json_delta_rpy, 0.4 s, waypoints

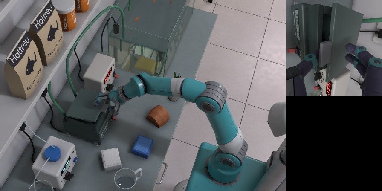R 584 -1 198, 63 14 -77, 75 16 64, 38, tips 0 -28 123, 10 24 124, -10 25 124. Camera 188 786 1526, 16 -55 -82, -94 -35 4

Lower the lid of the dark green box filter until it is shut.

{"arm": {"position": {"x": -2.6, "y": -0.5, "z": -41.6}, "rotation": {"roll": -0.3, "pitch": 1.6, "yaw": 1.7}, "grip": 0.31, "thumb": {"thumb_x": 0.0, "thumb_y": 3.6, "thumb_z": -0.6}, "index": {"index_x": 0.0, "index_y": -1.1, "index_z": -0.2}, "middle": {"middle_x": 0.0, "middle_y": -1.5, "middle_z": 0.1}}}
